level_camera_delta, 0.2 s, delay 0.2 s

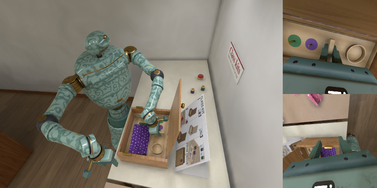R -259 721 250, 15 99 -2, -99 15 7, 55. L 0 872 483, 27 96 -5, -20 0 -98, 14. Base. Camera 959, -10 70 70, 99 14 0

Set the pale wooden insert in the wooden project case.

R500500500 L499508500500500500487 B500500500
